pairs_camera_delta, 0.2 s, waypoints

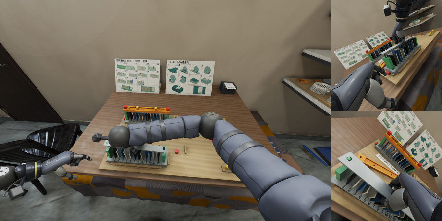R -143 187 586, 6 83 56, 7 -56 82, 4, tips 16 33 125, 15 62 126, 6 44 72, -10 40 64, -21 39 58. L -379 259 546, 42 61 67, -52 77 -38, 47, tips 15 -4 124, 15 -88 126, 6 -43 74, -10 -40 66, -22 -39 59. Base. Head -10 41. Camera 1437, 0 -75 -66

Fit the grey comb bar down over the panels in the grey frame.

R: position x=-1 y=+4 z=+4 rotation rx=+0.0 ry=-1.1 rz=+1.2 grip=-2 thumb thumb_x=+0 thumb_y=+1 thumb_z=+0 index index_x=+0 index_y=-2 index_z=-1 middle middle_x=+0 middle_y=+0 middle_z=+0 ring ring_x=+0 ring_y=+0 ring_z=-1 little little_x=+0 little_y=+0 little_z=+0 | L: position x=+0 y=+0 z=+0 grip=+1 thumb thumb_x=+0 thumb_y=+0 thumb_z=+0 index index_x=+0 index_y=-1 index_z=+0 middle middle_x=+0 middle_y=+0 middle_z=-1 ring ring_x=+0 ring_y=+0 ring_z=+0 little little_x=+0 little_y=+0 little_z=+0 | base forward=+0 left=+0 turn_left=+0.0
